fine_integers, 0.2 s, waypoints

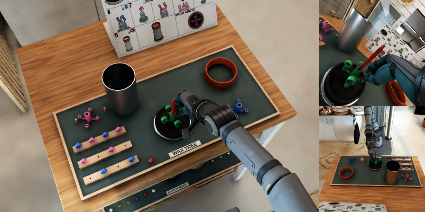R 496 -37 97, 21 9 -97, 98 -2 21, 2, tips 13 31 104, 20 46 105, 5 45 105. Base. Camera 103 209 968, 43 -19 -88, -41 -91 -1
49592,-3739,9750,21594,21438,3246,184,1324,3128,10434,2033,4615,10549,472,4528,10507,0,0,0

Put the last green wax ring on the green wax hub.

49719,-3583,9459,20944,22593,3242,272,1319,3033,10433,1935,4623,10553,576,4532,10510,-33,26,-4
